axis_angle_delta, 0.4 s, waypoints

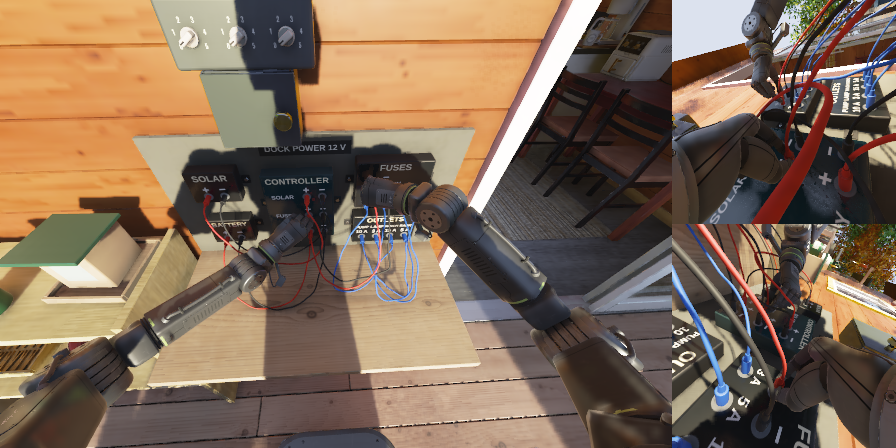R 610 -117 282, 93 0 -36, 0 100 0, 1, tips 10 29 104, 14 47 105, 6 38 53, -8 36 47, -18 35 43. L 606 45 184, 90 -35 -25, 8 71 -70, 0, tips 14 -32 104, 14 -50 106, 6 -38 53, -8 -36 47, -18 -35 43. Base. Camera 128 -5 655, 70 -4 -71, -6 -100 0

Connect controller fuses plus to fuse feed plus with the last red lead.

right position: 0.6 0.0 -0.1; rotation: -0.17 -0.89 -0.42 0.9; gripper: 0.0; thumb: 0.9 3.6 -2.1; index: 0.7 -3.2 -2.1; ring: 0.0 -0.1 0.0; little: 0.0 0.0 0.0
left position: 1.1 0.2 0.0; rotation: -0.03 -0.71 -0.71 2.1; thumb: 0.4 -3.5 -2.1; index: 0.7 3.6 -2.3; middle: 0.0 0.0 0.0; ring: 0.0 0.1 0.1; little: 0.1 0.1 0.1
base: 0.0 0.0 0.0
